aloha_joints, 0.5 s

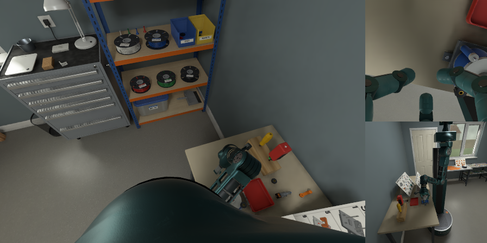R joints 60 1 121 29 -94 141, 287 -249 149, -1 3 -100, -98 19 2, 32, tips 0 -25 153, 21 12 152, -21 12 153. Torso joints 828. Base. Camera 100 -17 861, 55 -13 -82, -23 -97 0
[1.048, 0.017, 2.115, 0.514, -1.649, 2.467, 0.22, 0.000, -0.025, 0.153, 0.021, 0.012, 0.152, -0.021, 0.012, 0.153, 0.828, 0.000, 0.000, 0.000]

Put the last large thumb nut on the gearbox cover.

[1.315, 0.159, 1.855, 0.496, -1.510, 2.443, 0.22, 0.000, -0.024, 0.152, 0.021, 0.012, 0.152, -0.021, 0.012, 0.153, 0.828, 0.000, 0.000, 0.000]
